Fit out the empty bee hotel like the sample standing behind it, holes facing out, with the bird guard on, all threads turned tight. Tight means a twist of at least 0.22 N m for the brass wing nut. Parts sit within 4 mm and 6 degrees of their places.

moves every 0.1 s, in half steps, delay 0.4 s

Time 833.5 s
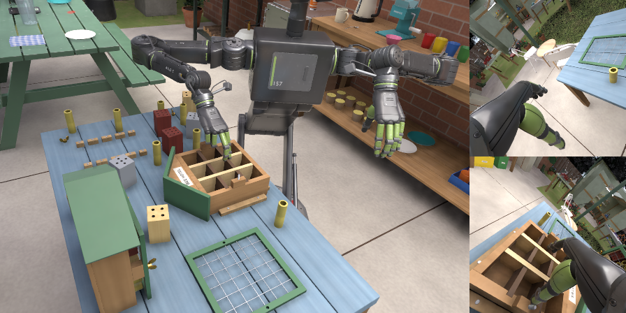C537 R499664478502600491554491417096t515488623i524606624m506606625r490540568l478539560e430615554 L606626448500600500498500600096t515512623i521394624m504394625r487393622l472396602e673596509

R470468553503462502500t500512500i500489500m500488500e497488563
R457482573503446502500t500513500i500488500m500488500e501492581
R453492582505438504500t500514500i500488500m500488500e505498576
R453496582505436504500t500511500i500489500m500489500
R456500582506434502500t500508500i500497500m500496500r500500499l501500499
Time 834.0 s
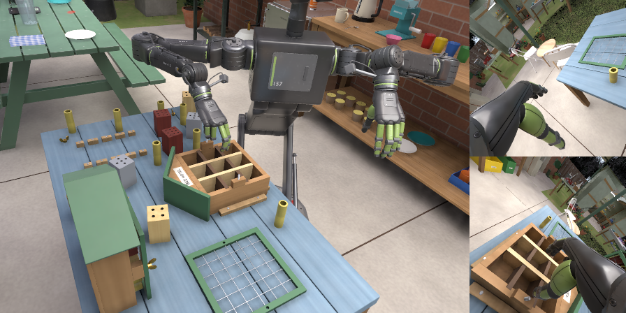C537 R497658482502600492562493422076t515501624i523592625m506592625r490540566l478539560e430614557 L606627448500600500498500600096t515512623i521394624m504394625r487393622l472396602e673596509

R457506580505436504500t500501500i500497500m500497500r501500500l501500500
R458516576505440506500t500506499i500495499m500496499r500500499l500500499
R464526563505450506500t501519496i499488498m500489497r500500497l500500498
R480532540505470504500t500505500i500498500m500498500r499500500l500500499
R491528518503486502500t500495501i501503501m500503501r500500501l500500501
